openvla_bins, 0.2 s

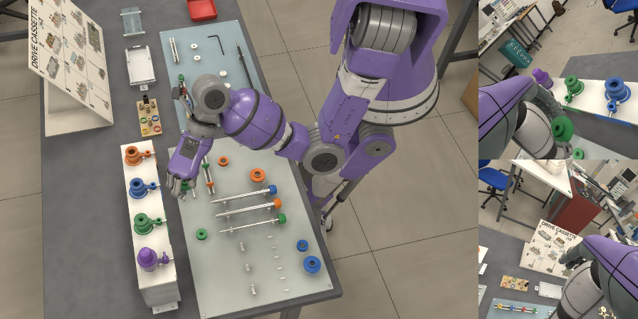R -60 -405 1087, 0 57 82, -99 -9 6, 96, tips 15 -12 123, 21 106 124, 4 106 125, -13 107 122. L -120 49 1131, 0 57 82, 46 -73 51, 33, tips 15 -23 124, 25 -71 125, 7 -71 125, -10 -43 56. Base. Camera 1141, 0 -57 -82

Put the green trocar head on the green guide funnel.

128 128 128 128 128 128 255 128 128 128 128 128 128 128 128 128 128 128 128 108 140 113 128 91 78 47 128 128 128 128 128 128 128 128 128 128 128 128 128 128 128
